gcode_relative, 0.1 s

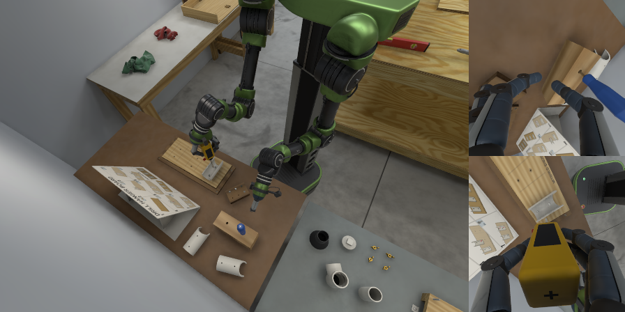R 546 24 1102, 1 1 -100, -100 6 -1, 35, tips 0 -25 144, 12 27 146, -12 27 146. L 511 298 970, 41 7 -91, 69 63 36, 51, tips 0 16 146, 12 -16 147, -12 -89 139. Base. Camera 660 562 1907, -21 -47 -86, -82 56 -11

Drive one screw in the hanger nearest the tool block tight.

T1 G91 G1 X-1.2 Y-2.8 Z-8.4 A0.0 B0.0 C0.0 S20.2
T2 G91 G1 X0.0 Y0.0 Z0.0 A0.0 B0.0 C0.0 S51.7
